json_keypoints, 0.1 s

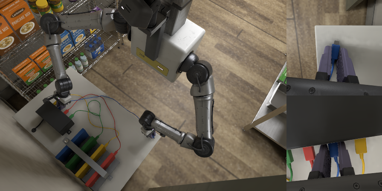R 525 -324 61, 45 1 -89, 1 -100 0, 17. L 296 210 18, 5 35 -93, 99 -15 0, 14. Base. Camera 629 298 1267, -37 -21 -91, -63 78 7
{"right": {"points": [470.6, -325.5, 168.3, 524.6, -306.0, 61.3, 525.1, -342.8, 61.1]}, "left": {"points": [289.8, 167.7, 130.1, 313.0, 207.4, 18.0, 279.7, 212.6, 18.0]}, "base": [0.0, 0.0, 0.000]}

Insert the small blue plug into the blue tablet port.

{"right": {"points": [478.3, -325.5, 168.6, 534.7, -314.3, 62.8, 535.0, -334.4, 62.8]}, "left": {"points": [292.5, 168.1, 129.0, 309.2, 209.0, 17.0, 289.4, 212.0, 17.0]}, "base": [-0.2, 0.0, 0.000]}
